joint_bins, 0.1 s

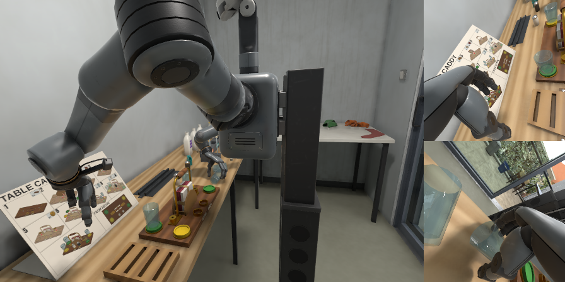R joints -3 71 -28 115 94 -93 -150, 286 -329 32, 4 31 -95, -99 12 0, 70, tips 17 3 124, 27 89 125, 6 90 125, -16 90 121. L joints 49 117 -68 131 122 -30 -35, 439 348 229, -1 0 -100, -71 71 0, 72, tips 17 -2 123, 28 -90 125, 6 -91 124, -13 -40 66. Torso joints 738. Base. Camera -45 722 545, 30 -91 -27, -95 -29 -6

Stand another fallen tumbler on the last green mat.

128 128 128 128 128 128 128 169 128 130 128 128 126 128 128 126 128 128 126 128 128 128 128 128 128 128 128 193 128 128 128 128 128 128 128 128 128 128 128 128 128 128 128 128
